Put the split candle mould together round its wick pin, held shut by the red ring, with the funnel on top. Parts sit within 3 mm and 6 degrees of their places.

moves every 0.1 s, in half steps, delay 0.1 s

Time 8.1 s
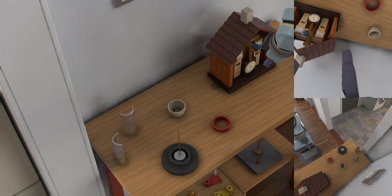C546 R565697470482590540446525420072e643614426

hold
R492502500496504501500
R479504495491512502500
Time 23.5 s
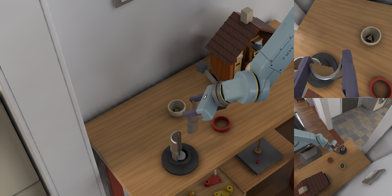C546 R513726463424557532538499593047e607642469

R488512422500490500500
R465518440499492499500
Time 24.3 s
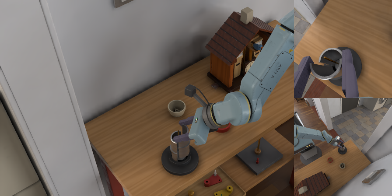C546 R504732448422557525530500595047e597648464

hold
R497504500500502500500
R492510500500504500500
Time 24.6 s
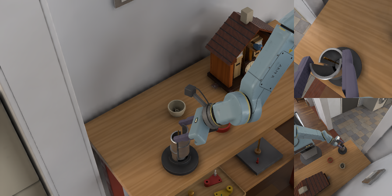C546 R504732448422557525530500595047e597648465

R494516500
R499518501
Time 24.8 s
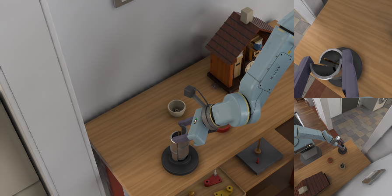C546 R503733448422557526531499595047e595649464

R501520501
R500522500
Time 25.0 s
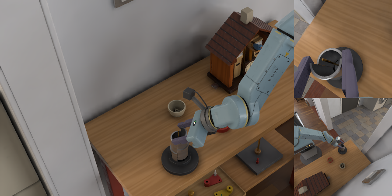C546 R503735448422557526532500595047e594650465

R500524500
R500528500
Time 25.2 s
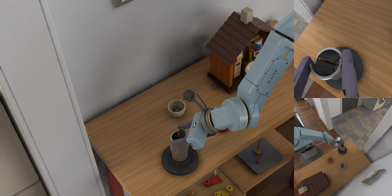C546 R503736448422557526532499595048e593651465

R500520500500500500497
hold
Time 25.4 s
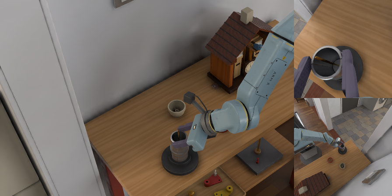C546 R503739448422557526532500595048e592653466

hold
hold
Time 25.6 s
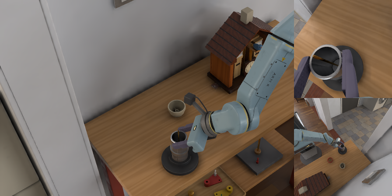C546 R503739448422556526532500595048e592654467

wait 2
R500504500
R500502500500500497514
hold
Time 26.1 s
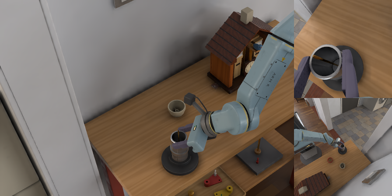C546 R503739448422557526532500595048e592654467

hold
hold
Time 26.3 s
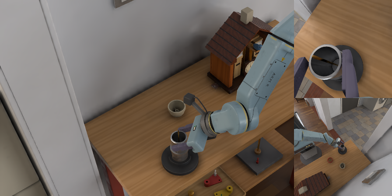C546 R503740448422557526532500595061e592654466

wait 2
R500498503
R503496506
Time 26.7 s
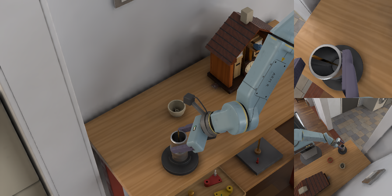C546 R503740448422557526532500595062e592654466

R511492503
R523488498
